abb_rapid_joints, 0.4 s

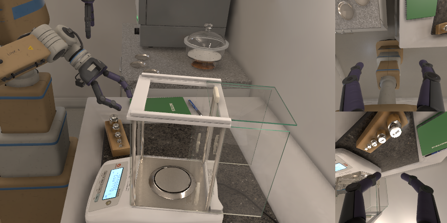R joints 5 49 -25 135 -38 -87 25, 397 -362 137, 71 -29 -64, 49 85 17, 46, tips 0 -32 146, 0 31 146. L joints 113 -16 -90 88 -84 22 -75, 282 -36 251, 0 0 -100, 0 -100 0, 126, tips 0 75 146, 0 -74 147. Torso joints 595. Camera 405 -1136 568, 14 85 -52, 99 -12 7
T_ROB_R: MoveAbsJ [5.4,49.2,-24.6,135.2,-37.5,-86.9,25.1], vmax, fine, tool0;
T_ROB_R: g_MoveTo 45.6;
T_ROB_R: Set_thumb [0.0,-31.6,145.8];
T_ROB_R: Set_index [0.0,30.6,146.3];
T_ROB_L: MoveAbsJ [112.9,-16.1,-90.3,88.1,-83.8,21.8,-74.6], vmax, fine, tool0;
T_ROB_L: g_MoveTo 126.1;
T_ROB_L: Set_thumb [0.0,74.6,146.0];
T_ROB_L: Set_index [0.0,-74.1,146.5];
Set_torso [595.3];

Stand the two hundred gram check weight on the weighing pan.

T_ROB_R: MoveAbsJ [7.2,33.5,-33.2,134.8,-36.7,-109.4,18.5], vmax, fine, tool0;
T_ROB_R: g_MoveTo 46.2;
T_ROB_R: Set_thumb [0.0,-31.2,145.6];
T_ROB_R: Set_index [0.0,31.0,146.4];
T_ROB_L: MoveAbsJ [112.9,-16.4,-90.5,87.8,-83.7,21.8,-74.7], vmax, fine, tool0;
